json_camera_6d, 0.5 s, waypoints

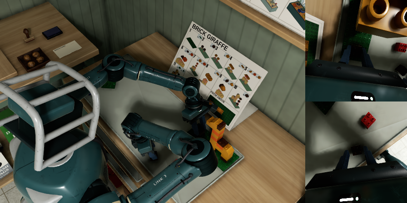R 1 193 1253, 34 56 75, 17 75 -64, 43. L 193 114 1318, 23 80 55, -76 51 -42, 30. Base. Camera 1140, -1 -64 -77
{"right": {"position": [0.001, 0.193, 1.253], "rotation": [0.927, -0.340, -0.161, 0.165, 0.753, -0.637], "gripper": 0.043}, "left": {"position": [0.193, 0.114, 1.318], "rotation": [0.612, 0.319, -0.724, -0.755, 0.507, -0.416], "gripper": 0.030}, "base": [0.000, 0.000, 0.000]}

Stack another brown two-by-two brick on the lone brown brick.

{"right": {"position": [0.003, 0.206, 1.270], "rotation": [0.925, -0.346, -0.156, 0.173, 0.752, -0.636], "gripper": 0.043}, "left": {"position": [0.196, 0.119, 1.318], "rotation": [0.612, 0.319, -0.723, -0.755, 0.507, -0.416], "gripper": 0.001}, "base": [0.000, 0.000, 0.000]}
